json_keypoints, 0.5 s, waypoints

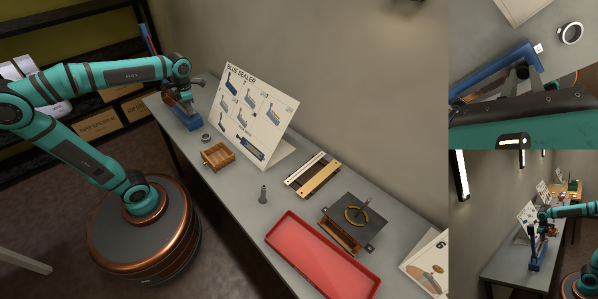R 443 -121 96, 0 0 -100, -58 -81 0, 24. Base. Camera -87 -796 710, 50 46 -74, 60 -80 -9
{"arm": {"points": [443.6, -121.0, 215.8, 456.3, -102.8, 95.7, 430.5, -139.0, 95.8]}, "base": [0.0, 0.0, 0.000]}

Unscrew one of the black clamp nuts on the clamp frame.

{"arm": {"points": [444.2, -122.4, 215.1, 470.3, -107.0, 95.1, 417.5, -137.4, 95.2]}, "base": [0.1, 0.2, 0.000]}
